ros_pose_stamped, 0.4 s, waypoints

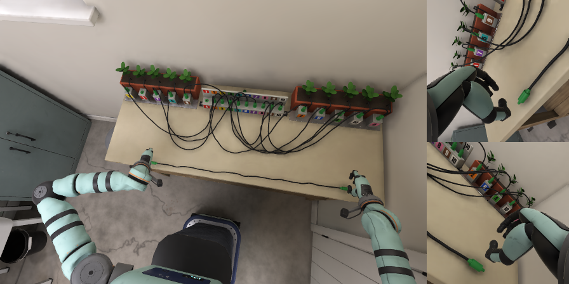R 502 -543 82, 21 3 -98, 98 -3 21, 10, tips 14 23 91, 14 56 92, 5 37 63. L 465 264 60, -2 38 -92, -100 -4 0, 11, tips 14 -23 91, 15 -56 91, 6 -37 62. Base. Camera 353 -139 940, 25 15 -96, 18 -98 -10
right_pose: {position: {x: 0.5023, y: -0.5427, z: 0.0816}, orientation: {x: 0.712, y: 0.694, z: 0.086, w: 0.065}}
right_gripper: {position: 0.0104}
right_thumb: {thumb_x: 0.0142, thumb_y: 0.0235, thumb_z: 0.0908}
right_index: {index_x: 0.0144, index_y: 0.0562, index_z: 0.0917}
right_middle: {middle_x: 0.0054, middle_y: 0.0367, middle_z: 0.0626}
left_pose: {position: {x: 0.4653, y: 0.2641, z: 0.0602}, orientation: {x: -0.709, y: 0.678, z: 0.140, w: 0.135}}
left_gripper: {position: 0.0110}
left_thumb: {thumb_x: 0.0144, thumb_y: -0.0226, thumb_z: 0.0907}
left_index: {index_x: 0.0146, index_y: -0.0557, index_z: 0.0914}
left_middle: {middle_x: 0.0057, middle_y: -0.0368, middle_z: 0.0625}
base: {forward: 0.0000, left: 0.0000, turn_left: 0.000}

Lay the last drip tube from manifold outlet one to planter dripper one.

right_pose: {position: {x: 0.4863, y: -0.5617, z: 0.0379}, orientation: {x: 0.686, y: 0.702, z: -0.119, w: 0.147}}
right_gripper: {position: 0.0102}
right_thumb: {thumb_x: 0.0141, thumb_y: 0.0235, thumb_z: 0.0908}
right_index: {index_x: 0.0139, index_y: 0.0554, index_z: 0.0916}
right_middle: {middle_x: 0.0054, middle_y: 0.0367, middle_z: 0.0627}
left_pose: {position: {x: 0.4622, y: 0.2617, z: 0.0381}, orientation: {x: -0.705, y: 0.682, z: 0.127, w: 0.146}}
left_thumb: {thumb_x: 0.0145, thumb_y: -0.0229, thumb_z: 0.0902}
left_index: {index_x: 0.0144, index_y: -0.0563, index_z: 0.0914}
left_middle: {middle_x: 0.0057, middle_y: -0.0368, middle_z: 0.0626}
